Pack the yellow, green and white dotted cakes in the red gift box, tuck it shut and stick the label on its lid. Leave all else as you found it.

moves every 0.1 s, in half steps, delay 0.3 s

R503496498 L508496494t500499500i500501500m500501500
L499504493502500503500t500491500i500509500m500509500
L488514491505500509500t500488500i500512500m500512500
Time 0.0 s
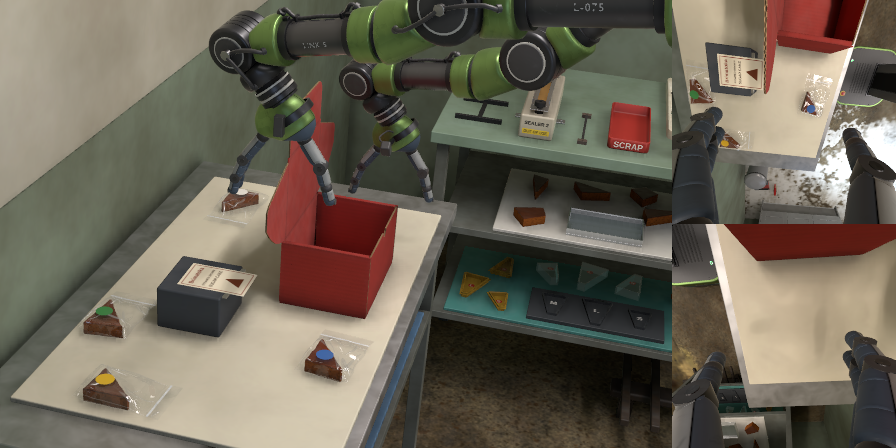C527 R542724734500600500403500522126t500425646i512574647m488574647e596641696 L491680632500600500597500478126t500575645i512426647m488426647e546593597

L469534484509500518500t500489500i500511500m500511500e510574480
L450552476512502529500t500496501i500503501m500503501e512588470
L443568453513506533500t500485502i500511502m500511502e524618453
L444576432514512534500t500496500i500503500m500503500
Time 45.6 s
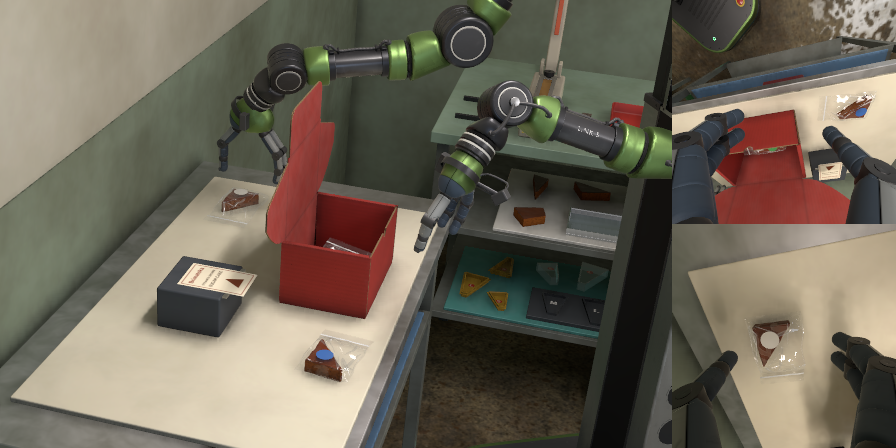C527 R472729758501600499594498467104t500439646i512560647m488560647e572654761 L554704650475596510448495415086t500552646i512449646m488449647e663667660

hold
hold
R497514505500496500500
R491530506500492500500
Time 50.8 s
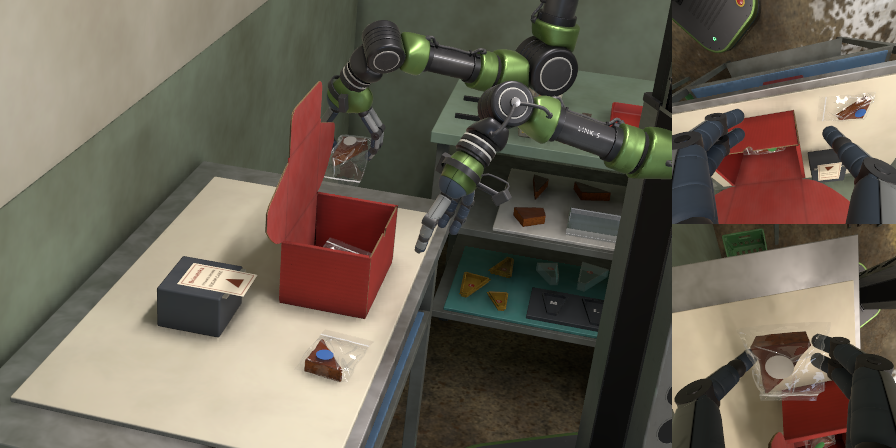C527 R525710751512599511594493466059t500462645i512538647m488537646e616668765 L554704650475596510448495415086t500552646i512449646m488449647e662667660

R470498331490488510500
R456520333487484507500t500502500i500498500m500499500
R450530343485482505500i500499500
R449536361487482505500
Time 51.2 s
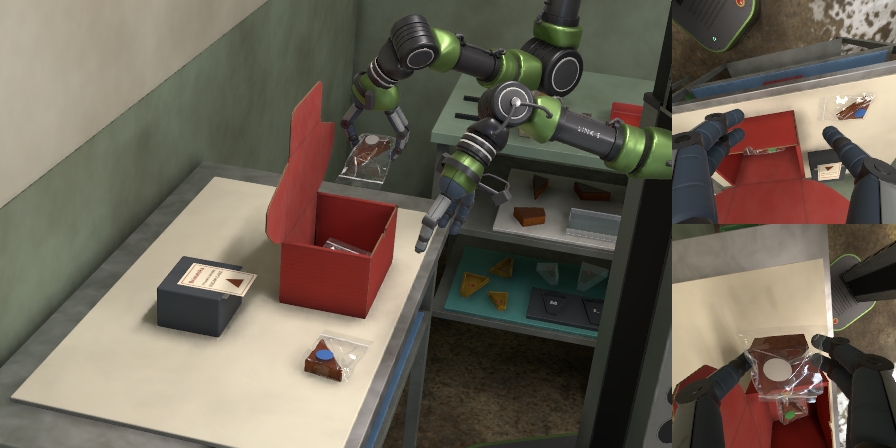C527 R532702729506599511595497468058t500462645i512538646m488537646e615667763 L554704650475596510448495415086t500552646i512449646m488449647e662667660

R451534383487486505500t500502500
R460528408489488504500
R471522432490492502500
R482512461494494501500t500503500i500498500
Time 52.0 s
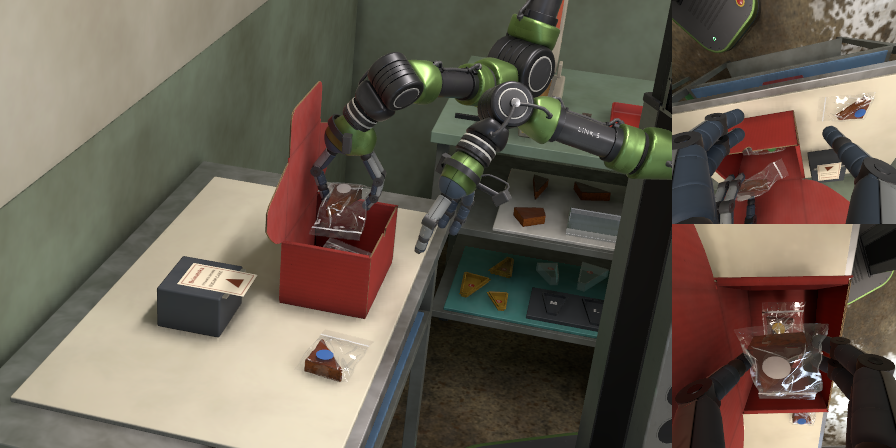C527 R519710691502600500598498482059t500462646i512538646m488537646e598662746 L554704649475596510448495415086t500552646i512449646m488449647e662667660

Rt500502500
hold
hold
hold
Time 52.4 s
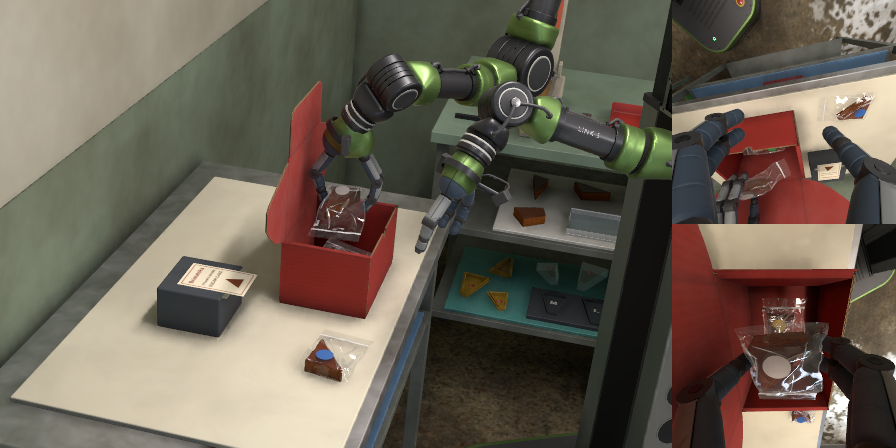C527 R518710690501600500598499482058t500462646i512538646m488537646e598662746 L554704649475596510448495415086t500552646i512449646m488449647e662667660

hold
hold
hold
hold
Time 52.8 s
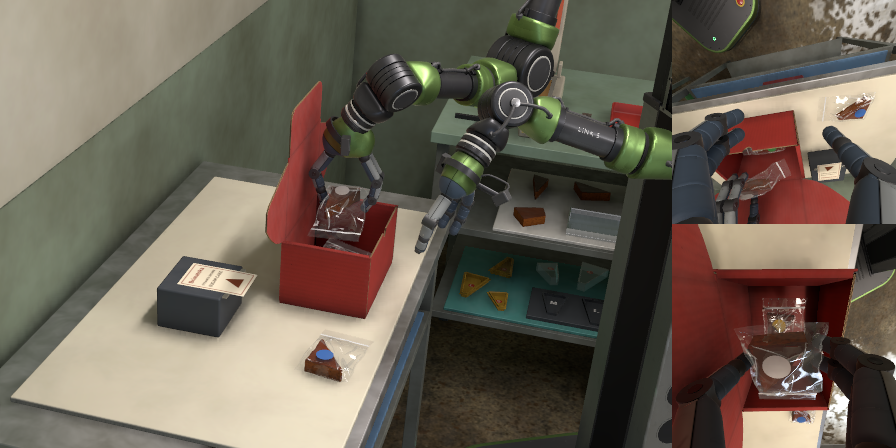C527 R518710690501600500598499482059t500462646i512538646m488537646e598662746 L554704649475596510448495415086t500552646i512449646m488449647e662667660

hold
hold
hold
hold
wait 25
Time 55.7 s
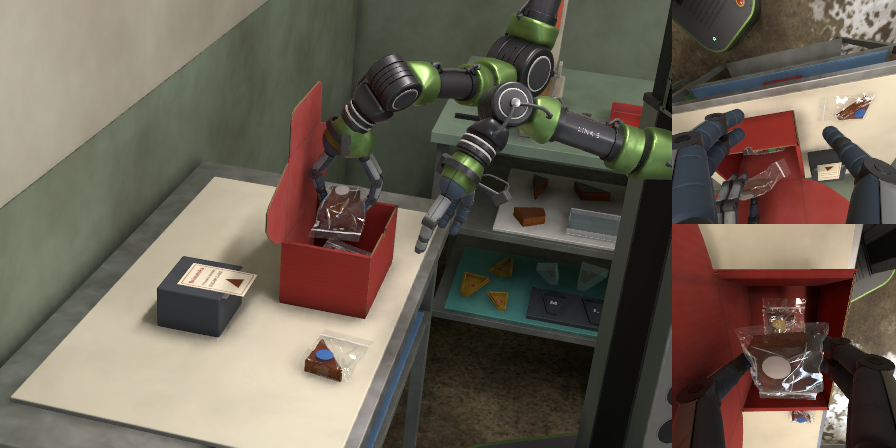C527 R518710690501600500598499482059t500462646i512538646m488537646e598662746 L554704649475596510448495415086t500552646i512449646m488449647e662667660

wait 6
R502518502
R502540502
R502568502
R502584502
R502584502
R502574502
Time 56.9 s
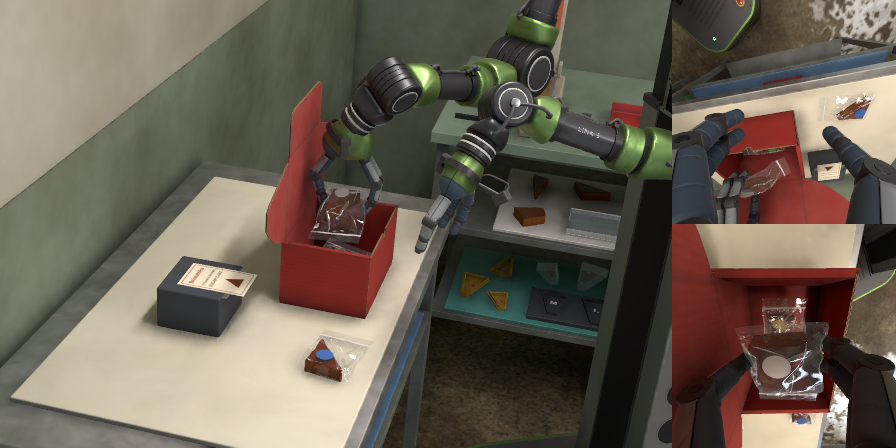C527 R518712690501600500598499482059t500462646i512538646m488537646e598662746 L554704649475596510448495415086t500552646i512449646m488449647e662667660

R502560502t500498500i500502501m500503501
R502548502t500491500i500508501m500509501
R502532502t500487500i500512500m500513500
Rt500489499i500510499m500511499
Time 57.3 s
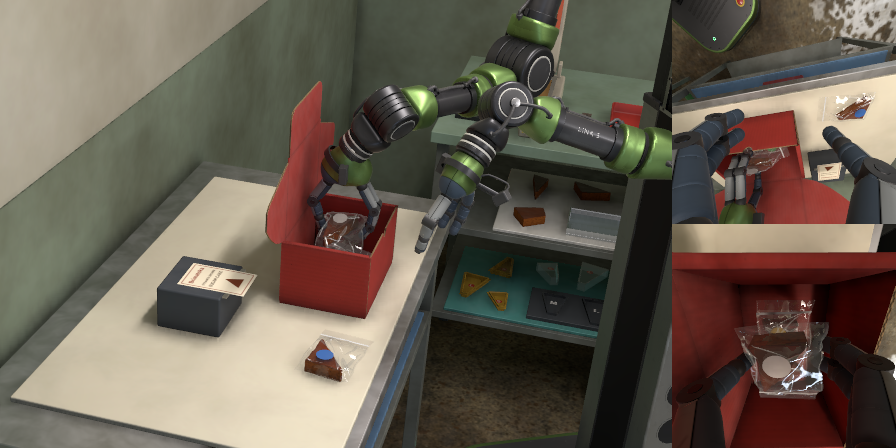C527 R518725690502600500598498482059t500462646i512538646m488537646e598662746 L554704649475596510448495415086t500552646i512449646m488449647e662667660

Rt500493499m500507499
Rt500498500
Rm500501500
hold
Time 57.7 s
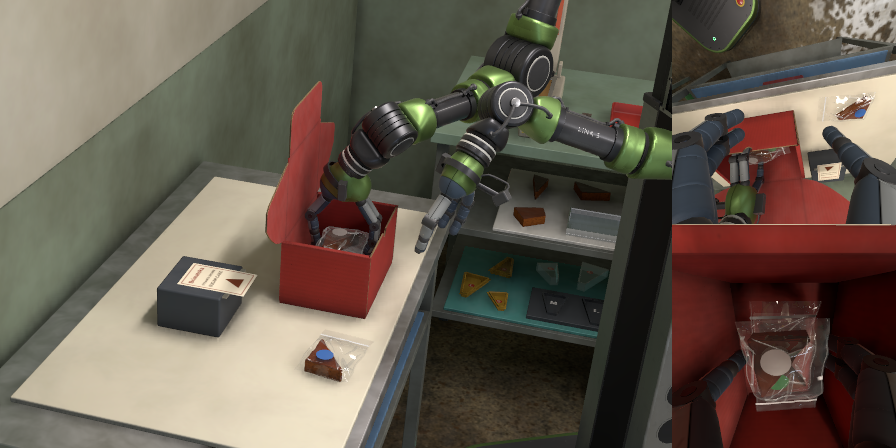C527 R518731690501600500598499482082t500450646i512549647m488548647e598662745 L554704649475596510448495415086t500552646i512449646m488449647e662667660

Ri500499500
hold
hold
hold
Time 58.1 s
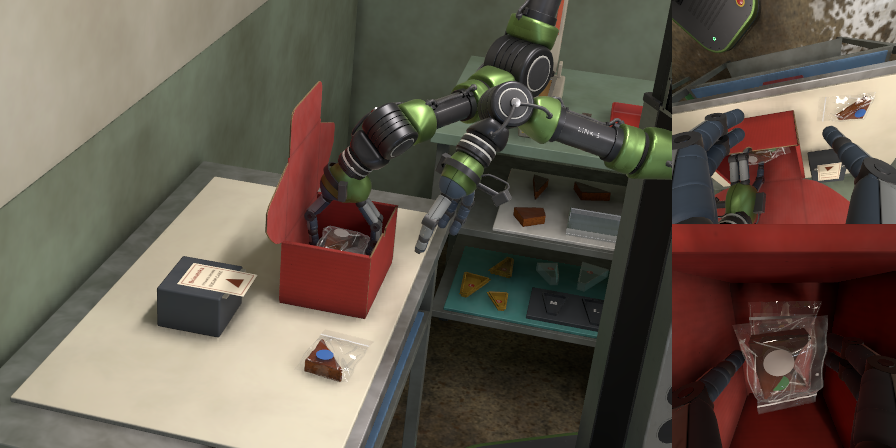C527 R518731690501600500598499482087t500448646i512552646m488551646e598662745 L554704649475596510448495415086t500552646i512449646m488449647e662667660

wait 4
R500478502 L488490500502502498500t500495500i500506500m500505500
R500454500 L471480497505504495500t500488500i500513500m500512500
R500416500 L444464496508510490500t500488500i500512500m500512500
R502388502t500503500i500495500m500496500 L424452494512516488500t500488500i500512500m500512500
R520368510496502491500t500511500i500487500m500488500 L403436492515526483500t500488500i500512500m500512500
R541360523492504479500t500511500m500488500 L390424490517534481500t500488500i500512500m500512500
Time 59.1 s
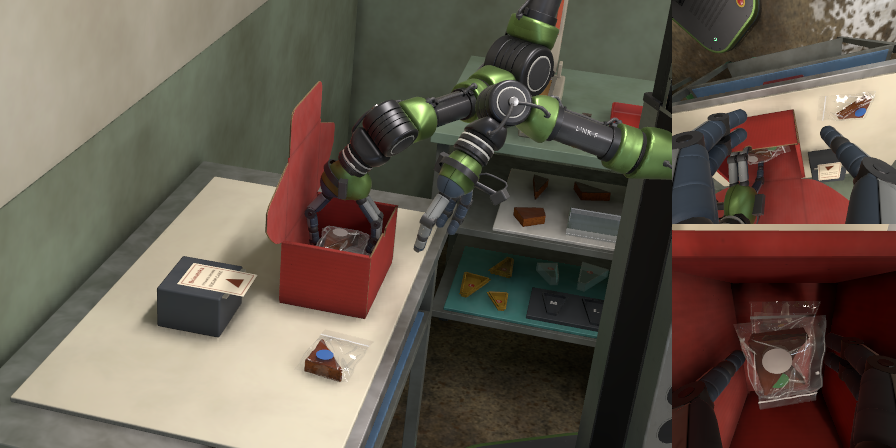C527 R518729690501600500598499482086t500448646i512551646m488551646e598662746 L553703649476597511448497415076t500547646i512454646m488453647e660667660

R556362546488506468500t500511500i500488500m500488500 L382412490518544478500t500488500i500512500m500512500
R562366568485508462500t500512500i500488500m500488500 L380406490519550480500t500497500i500502500m500502500
R553370586482510461500t500512500i500488500m500488500 L386402489517556483500t500493498i500505499m500505499
R537372599479512463500t500512500i500488500m500488500 L394404490517558484500t500498500i500501500m500501500
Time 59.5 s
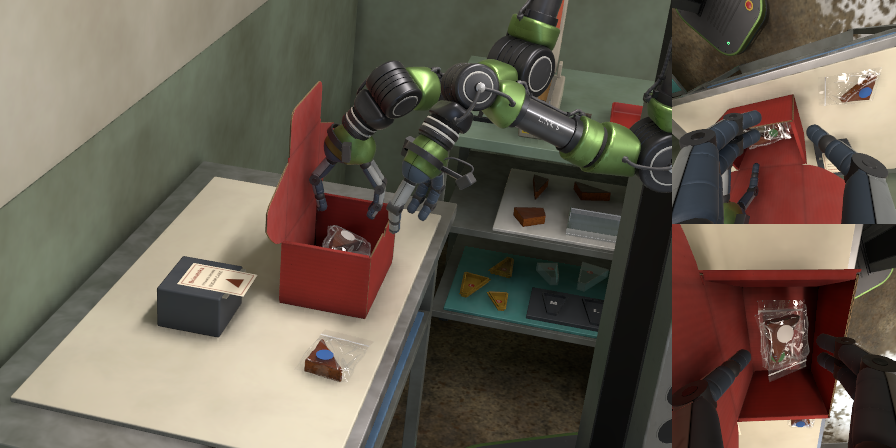C527 R520711691504600498598495481069t500456646i512541646m488542647e599663747 L539695648486597520438507422046t500532646i512469647m488468647e640667659

R508374606478510470500t500503499i500498500m500498500 L411412491516554487500t500495499i500503499m500504499
R481382612477508478500t500506498i500496499m500495499 L427424491514546489500t500500501i500502501m500503501
R446398612478506490500t500501500i500499500m500499500 L446440494511536494500t500498500i500501500m500502500
R419418611478506500500t500504500i500497500m500497500 L462454495507526497500t500501500
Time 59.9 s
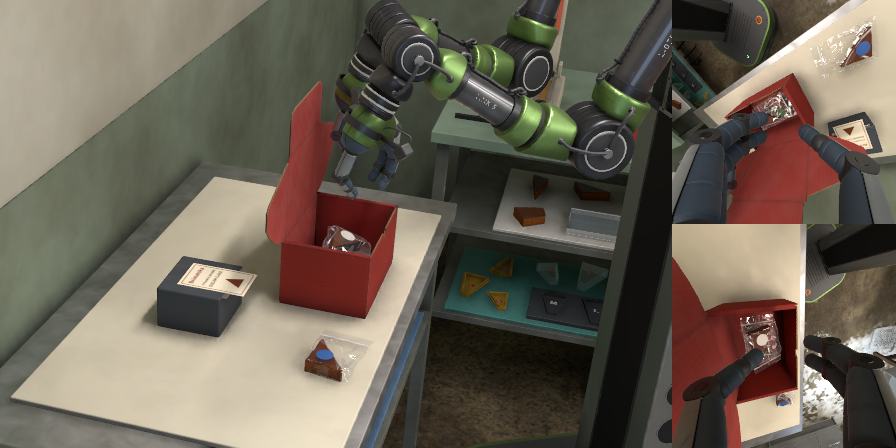C527 R529690702523597488594475478041t500470646i512528646m488529647e599664751 L521681647504595531421522443032t500524645i512475646m488474646e611659654

R406444603481508508500t500506499i500495499m500495499 L479472498504516499500t500501500
R404466594486508513500t500501500i500500501m500499500 L492484500
R417482577490508514500t500503500i500498500m500497500
R437490557494508511500t500498501i500501501m500501501
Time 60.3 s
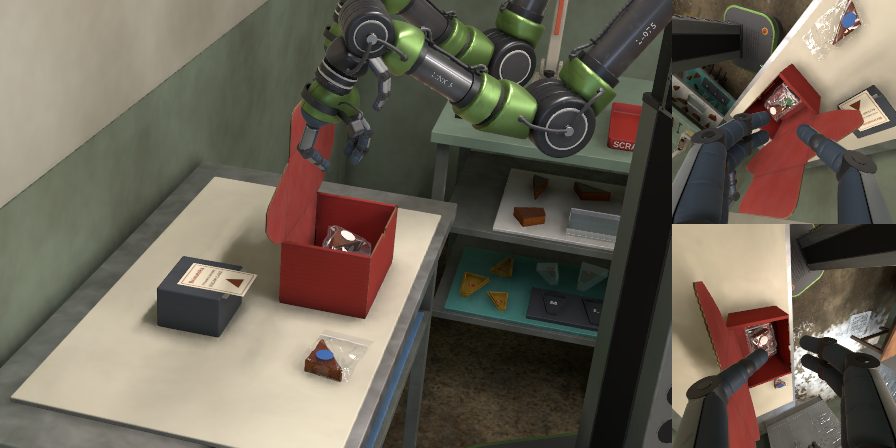C527 R523673719530592475591464478035t500474645i512525646m488526646e590662755 L511670646517592535411530464029t500523645i512477646m488477647e595650649

R462494534496504509500t500502500i500498500m500498500
Rt500499500i500500501m500500501
Ri500499500
Ri500501500
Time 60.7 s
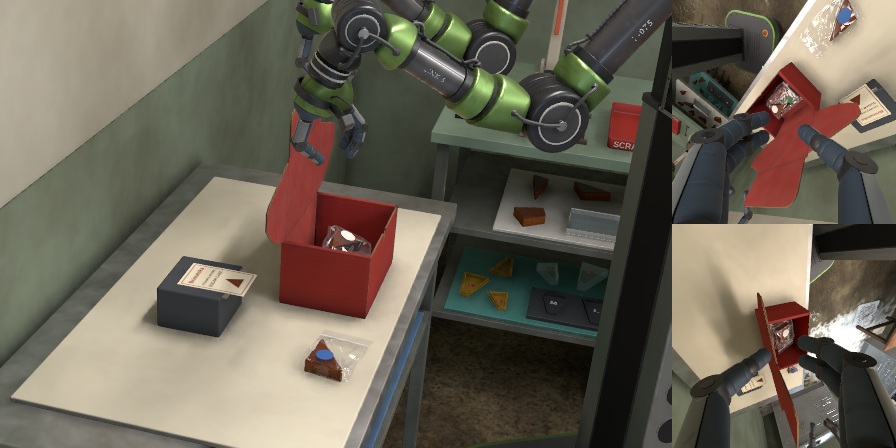C527 R508669732523592467592468477029t500477645i512523646m488523646e583659760 L510669646518592535410530468030t500524645i512477646m488477646e593648648

hold
hold
hold
hold
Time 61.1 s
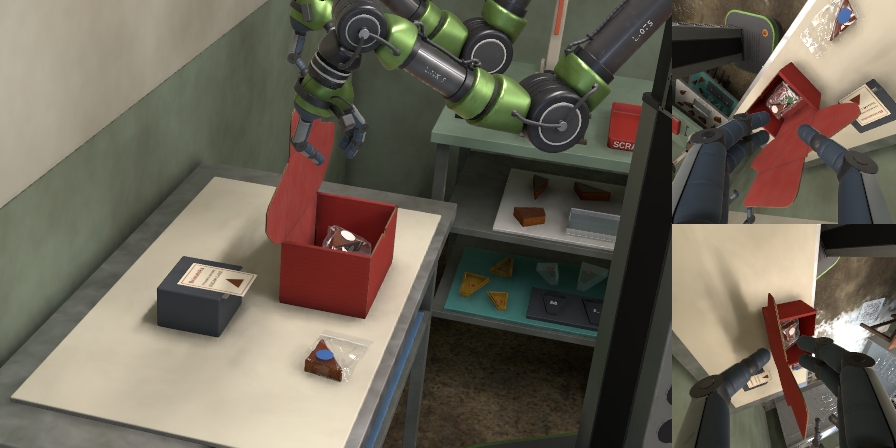C527 R506669734521592466592470476030t500476645i512523647m488523647e582659761 L510669646518592535410530467030t500524645i512477646m488477646e593648648

hold
R504500499
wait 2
B501504497
B503514487
B507528473
B511541459
B515552450
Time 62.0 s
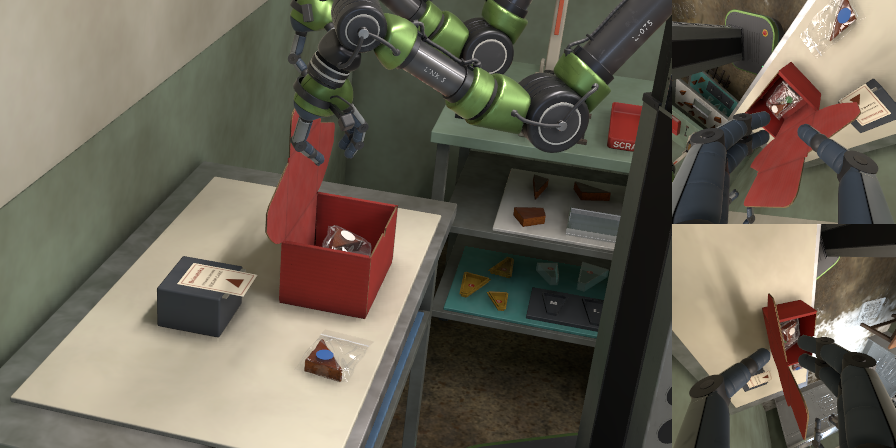C527 R506669734521592466592470476030t500476645i512523647m488523647e583659760 L509668646518592535410530468030t500524645i512477646m488477646e593648648

B517559444
R500498494 B517561442
B516557444
B514549450
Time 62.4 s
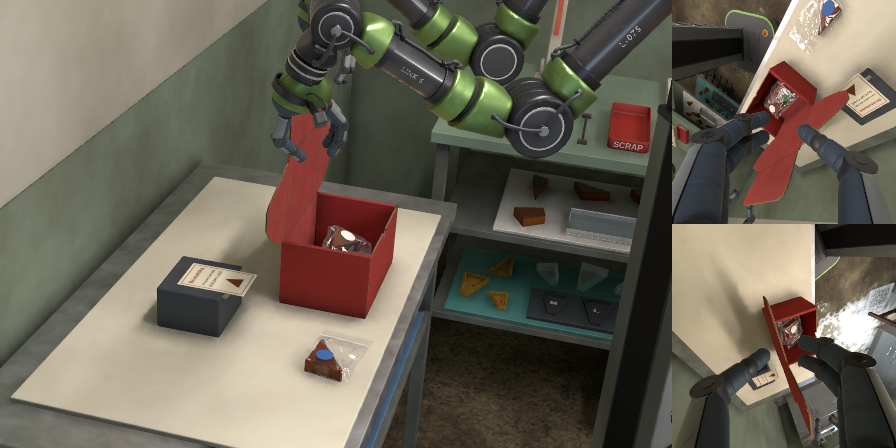C527 R509669733517592464589470465030t500476645i512523647m488523647e587659752 L501668646522592532407530479030t500524645i512477646m488477646e585648639

B511539460
B507526474
B503511489
hold
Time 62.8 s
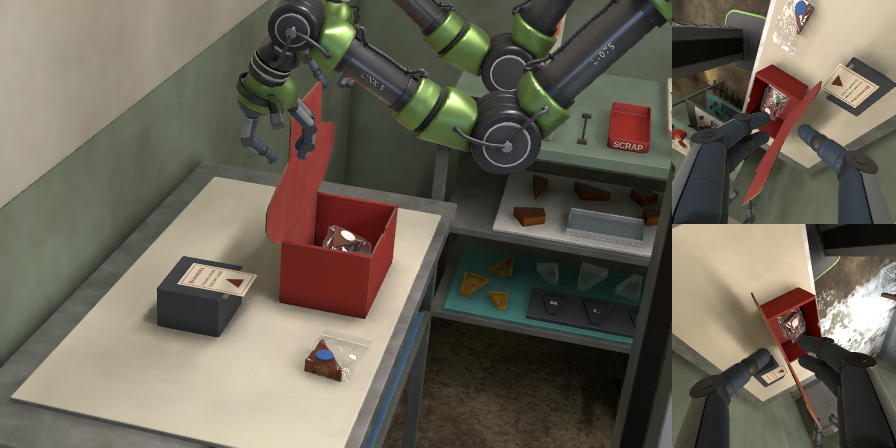C527 R511669730511592462582470452030t500476645i512523647m488523647e592659738 L490669645527592529405530493030t500524645i512477646m488477646e572648627

hold
hold
hold
hold
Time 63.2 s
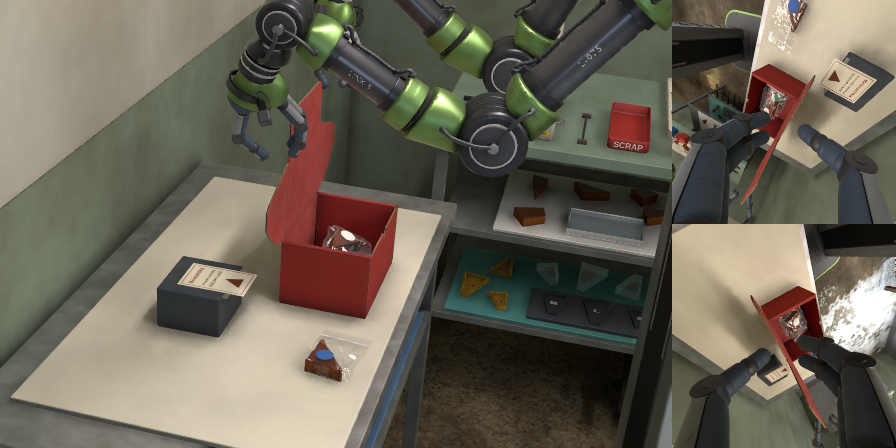C527 R511669731510592462581470449030t500476645i512523647m488523647e593659734 L488669646528592528405530496030t500524645i512477646m488477646e568648624

hold
hold
hold
hold
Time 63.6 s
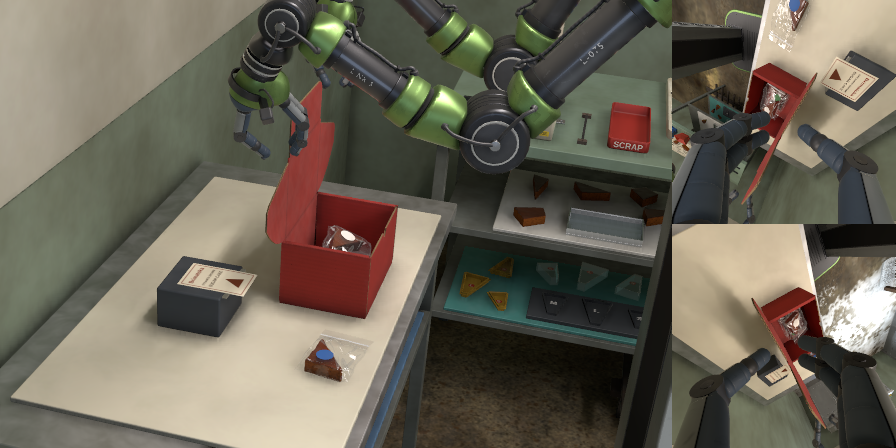C527 R512669732510592461581470449030t500476645i512523647m488523647e593659734 L488669647528592528405530496030t500524645i512477646m488477646e568648624

R501516497 L504516507
R497536490 L501538511
R490560482 L499562514
R489574479 L498576517
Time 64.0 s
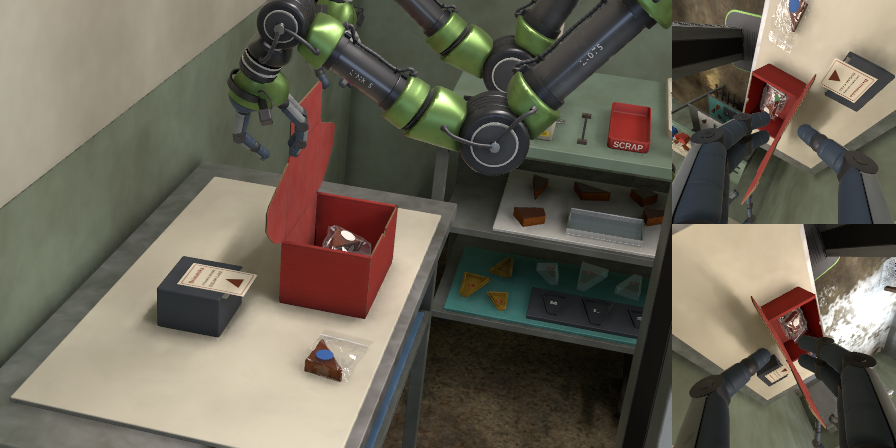C527 R511669732510592461581470449030t500476645i512523647m488523647e593659734 L488669647528592528405530496030t500524645i512477646m488477646e568648624

R489578479 L501580518
R491574480t500503501i500495500m500494500 L502576520t500496500i500503500m500504500
R493566483t500504501 L501566518i500504500
R495556487t500504500i500494500m500493499 L501556515t500496500m500504500
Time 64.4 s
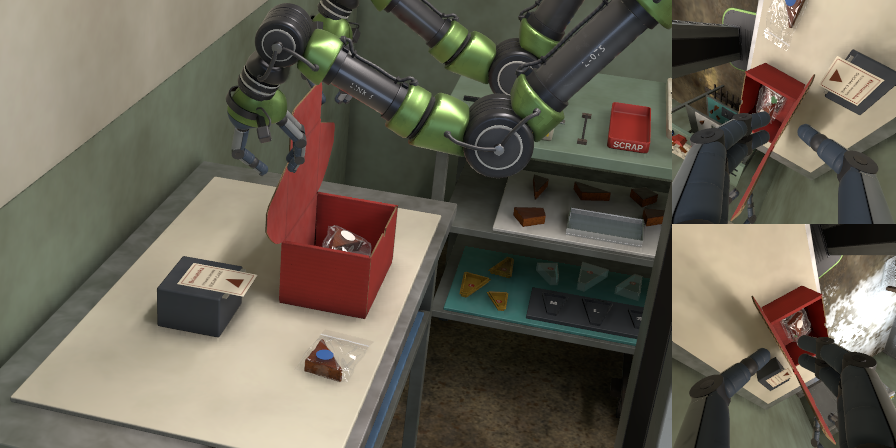C527 R510678729510592461581470449030t500476645i512523647m488523647e595660733 L488678649528592528405530496030t500524645i512477646m488477646e570650624

R496538493t500506500i500494500m500493499 L503538510t500496500i500504500m500504500
Rt500506500i500494500m500494500 L503520505t500496500i500504500m500504500
R501506497t500505500i500494500m500495500 Lt500496500i500504500m500504500
Rt500506500i500494500m500494500 Lt500496500i500504500m500504500
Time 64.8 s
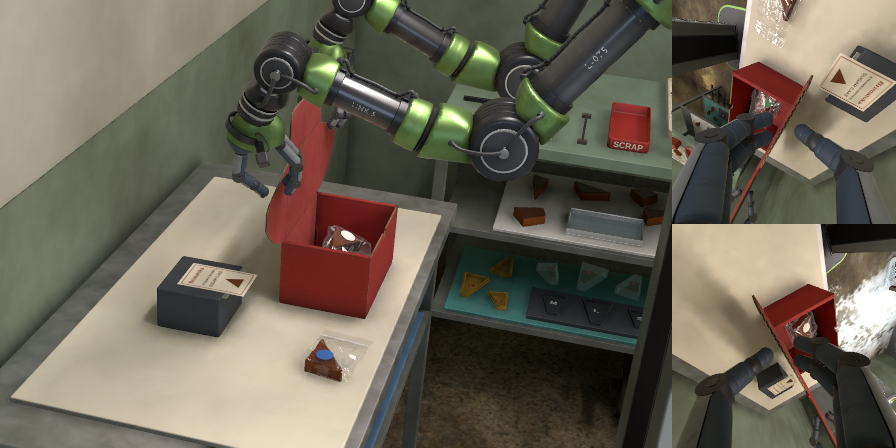C527 R508688727510592461581470449020t500480646i512518647m488517647e598661732 L488689652528592528405530496022t500520645i512480646m488481646e573651625

Rt500506500i500494500m500500499 Lt500496500i500504500m500504500
Rt500506500i500494500 Lt500496500i500504500m500504500
Rt500500499i500494499 Lt500496500i500504500m500505500
Rt500503498i500497498m500494498 Lt500496500i500504500m500505500
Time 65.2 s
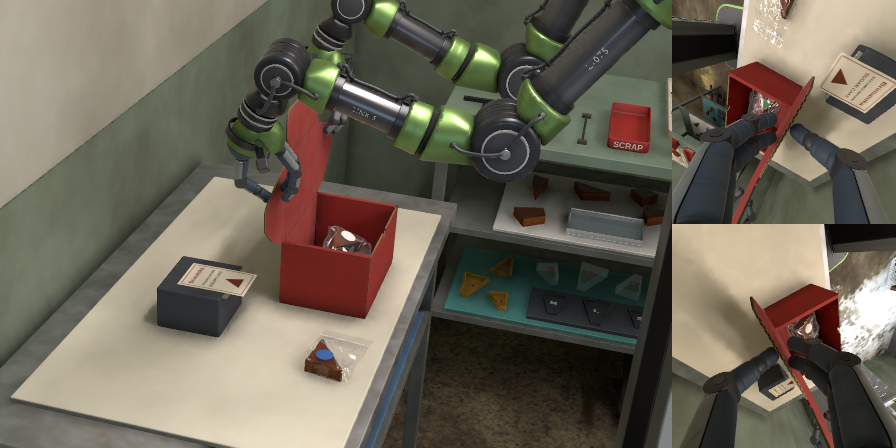C527 R508690726510592461581470449007t500487646i512511647m488511647e599662731 L488690652528592528405530496012t500515645i512485646m488486646e573652625

Rt500509496i500495497m500488497 Lt500501500i500504500m500499500
Rt500515493i500492495m500486495 Lt500501500i500504501m500499500
Rt500515493i500492496m500487495 Li500504501
Ri500492496m500487495 Li500505500
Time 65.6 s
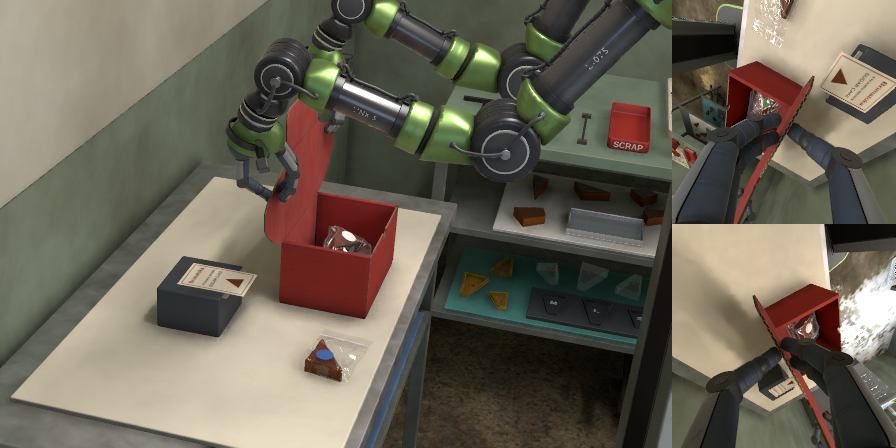C527 R508690726510592461581470449002t500490645i512505646m488512646e599662731 L488690652528592528405530496005t500511646i512489646m488488647e573652625

Lt500495498i500502498m500505498
Lt500489496i500506497m500509497
Lt500484493i500509495m500513495
Li500509495m500514494
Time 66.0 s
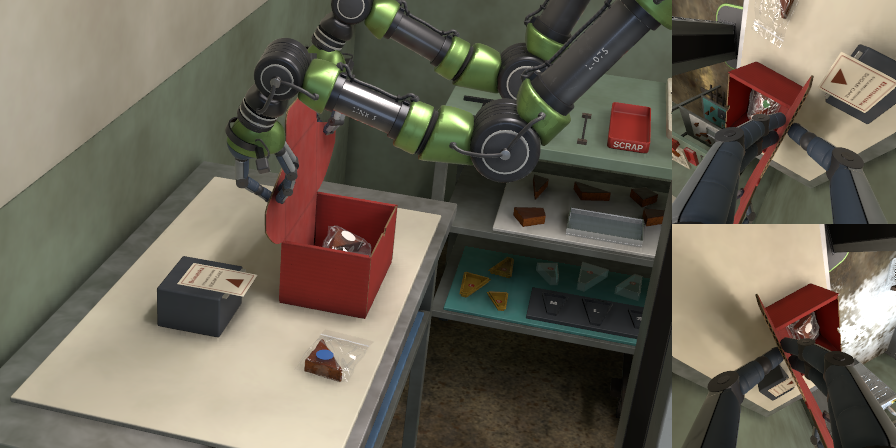C527 R508690726510592461581470449000t500492644i512504645m488511646e599662731 L488690652528592528405530496004t500512646i512494647m488487647e573652625

hold
Li500509496
R508498498500506500500 L508498498501496502500
R514498497501512502500 L514498497501490502500
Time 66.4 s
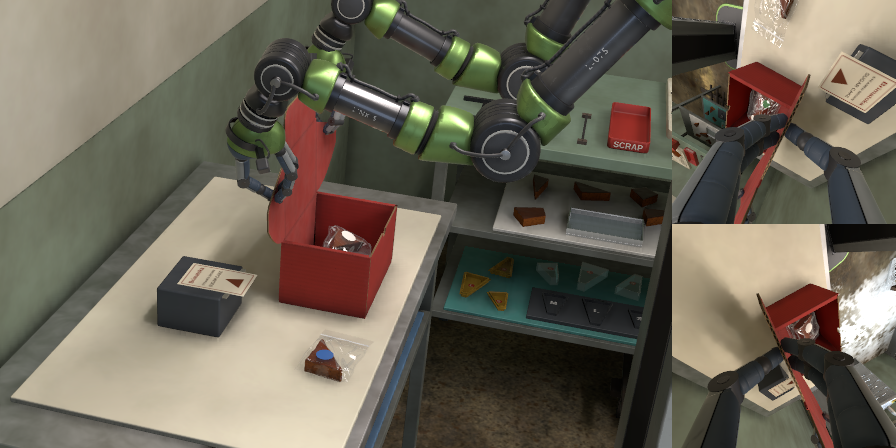C527 R508690726510592461581470449000t500492644i512504645m488510646e599662731 L488690652528592528405530496000t500508644i512496645m488489646e573652625

R521498493501516502500 L522498495501484502500
R527498490502520504500 L527498495502480504500
R528500489502522504500 L531500494502476504500
R529500486500526504500 L532500496502474504500
R530500484500530504500 L535500497502470504500
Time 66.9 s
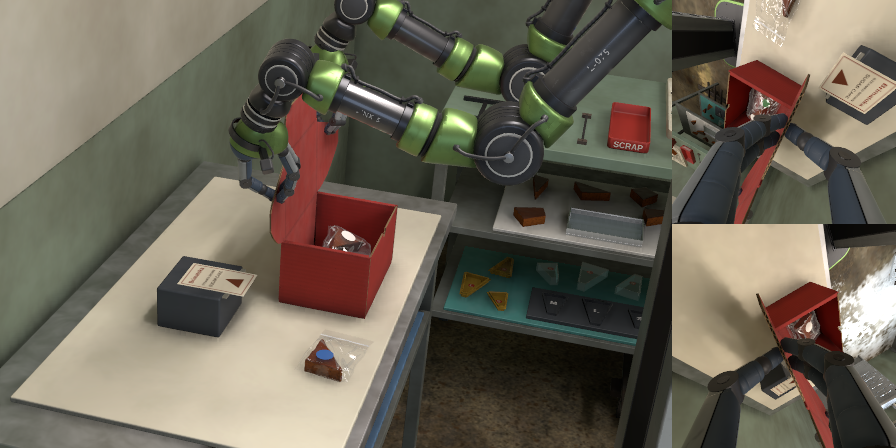C527 R509690726507592461579471446000t500492644i512504645m488510646e601662731 L489690652526592529405529493000t500508644i512496645m488490646e575653625

R532502480501534506500 L537502501503466505500
R534502475499540507500 L540502503504462507500
R535504472500544509500 L545504507507456508500
R535504467499548510500 L547504511507452508500
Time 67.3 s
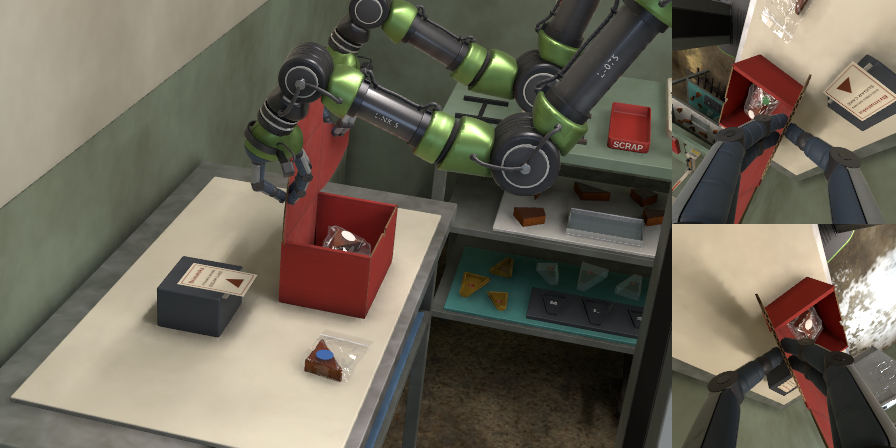C527 R513690725500592461572473436000t500492644i512504645m488510646e607664730 L493690651519592533406527480000t500508644i512496645m488490646e582657624

R533506464499552510500 L547506515508446507500
R529508461497556511500 L545508519508444507500
R526508461495560512500t500513494i500489495m500491496 L544508522509440509500i500511495m500510496
R524510460495564512500 L541510525511438508500
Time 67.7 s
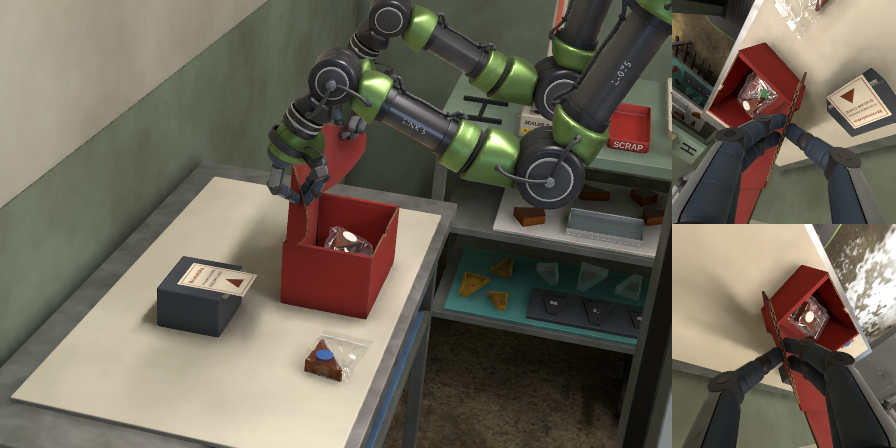C527 R518691721487592463556476421000t500492644i512505645m488509646e616666728 L499691652508592538411524460000t500509644i512496645m488491646e592661624

R521510459493566513500 L539510526514434508500
R518512458492566515500 L536510528514434508500
R517512459492564515500 L533512528515434510500i500512493m500508496
R516516462493560520500 L533516528517440514500
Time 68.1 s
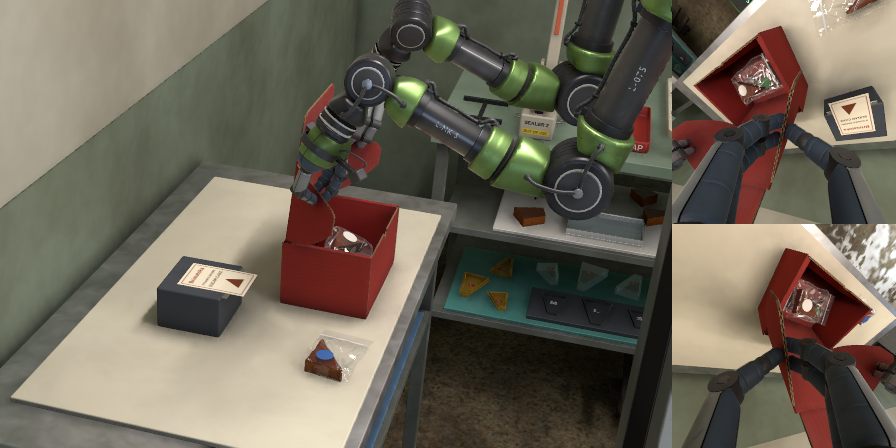C527 R522692715471590468531477408000t500492644i512507646m488507646e624667727 L505692654491590542427523436000t500508644i512495646m488492646e603665623

R518520465493552524500 L533518523519448519500
R525526471497540531500i500487494 L535526515519460526500
R530532475499528537500 L536530508520472532500
R532540480505516543500 L538538502517484539500
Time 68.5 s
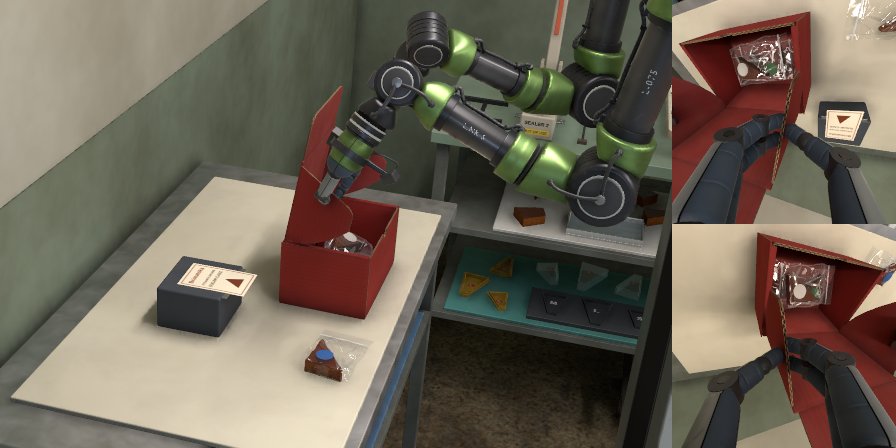C527 R524693710454586478499475403000t500492644i512507646m488507646e628668727 L510693658471586542452525416000t500508644i512494645m488492646e613667623

R534546484509508545500 L538542498517492543500
R534550488511502546500 L536546494513498545500
R531550490511498546500 L533548494513502545500
R526550493512496543500 L528546494510504544500
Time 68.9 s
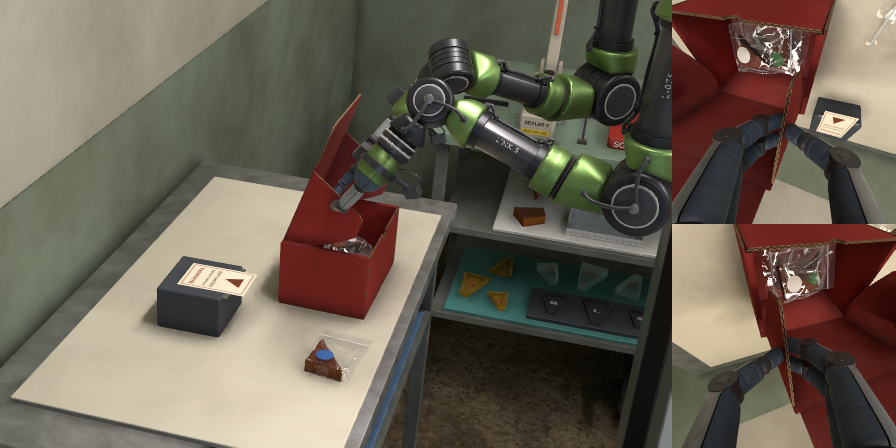C527 R528697706435575488485472405000t500492644i512507646m488507646e638667731 L515697660450575543465527411000t500508644i512494645m488492646e626668618

R521550493513494541500 L524546494510504543500
R518548495512494539500 L520544496509504541500t500488495i500514494m500508497
R516548496513494536500t500511495m500493497 L519542497509504538500t500489495i500513494m500507497
R511538496510496527500t500505498i500494498m500497499 L513532500506504528500t500495498i500506498m500503499
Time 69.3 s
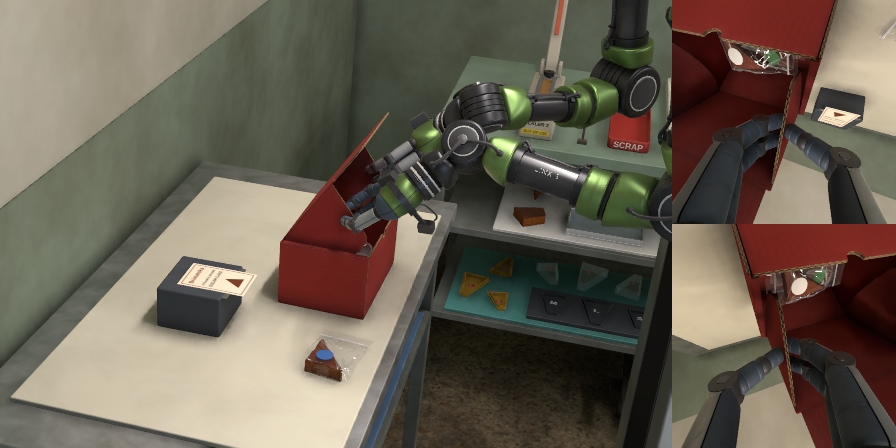C527 R532704705419558494490475404000t500492644i512507646m488508646e647666739 L519704659433558547460524412000t500508644i512494645m488492646e641666610

R505524497507498517500t500499500i500501500m500501500 L510520501t500500499i500499500m500499500
R501512497502498508500t500498500i500502500m500502500 Lt500501500i500498500m500498500
Rt500497500i500503500m500503500 Lt500502500i500497500m500497500
Rt500497500i500504500m500504500 Lt500503500i500496500m500496500
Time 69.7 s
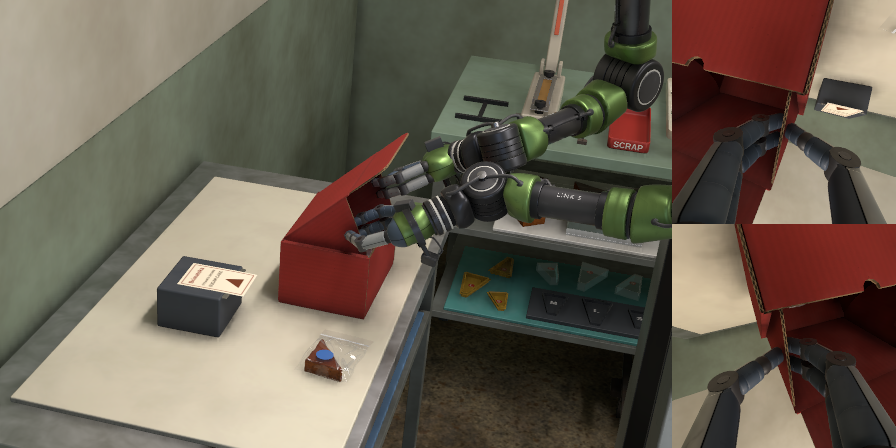C527 R535710704409542495497481402000t500492644i512507646m488508646e650665743 L522711658424541550454519413000t500509644i512494646m488492646e647664607

Rt500490500i500510500m500509500 Lt500510500i500490500m500491500
Rt500489500i500509500m500508500 Lt500511500i500490500
Rt500489501m500507501 Lt500510501m500493501
Rt500497501i500504501 Lt500503501i500495501
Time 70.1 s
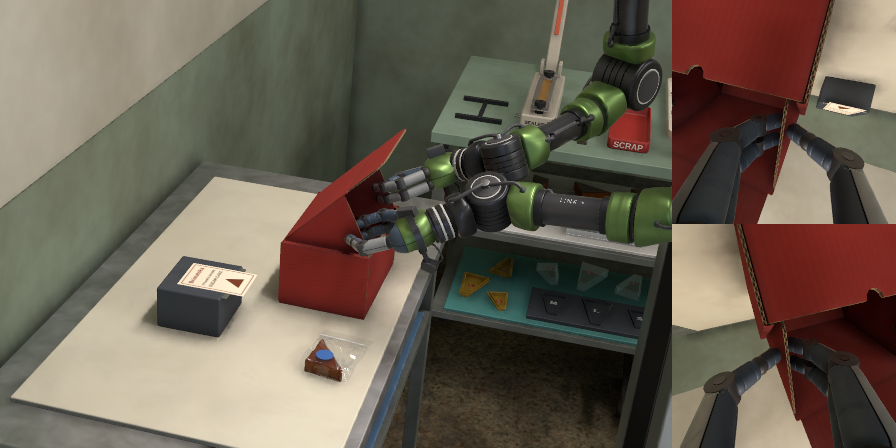C527 R535711704408538495498482402006t500488645i512510646m488511646e649665744 L522711658423539551452518414005t500512645i512491646m488489646e648664606

Lt500499501
Rt500502500 Lt500498500
hold
Rt500501500
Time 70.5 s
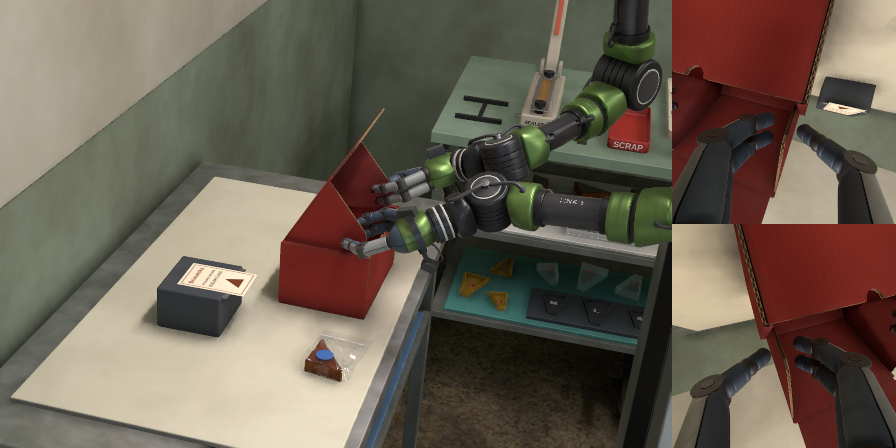C527 R535711704408538495498482402025t500477645i512519647m488519647e649665744 L522712658423539551452518414025t500523645i512481646m488481647e648664606

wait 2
R520490496 L510496497
R542480489t500504500i500495500m500495500 L519490494
R571464480497502499500t500505500i500494500 L532484492
R586450478487508498500t500505500i500494500m500494500 L543478490t500504500i500496500m500495500
R573446492465524494500t500505500i500494500m500494500 L554474487i500495500
